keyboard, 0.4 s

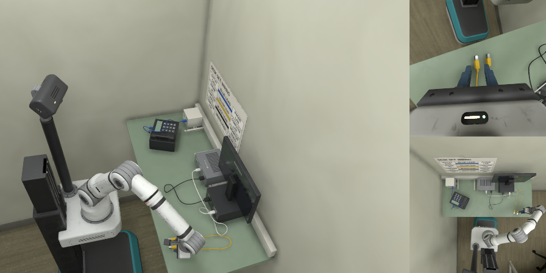R 10 1400 713, -30 88 37, -8 -41 91, 30. Base. Camera 1458, 7 70 71, 100 -10 0

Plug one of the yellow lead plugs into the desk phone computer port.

> a1 f26 w8 q2 x13
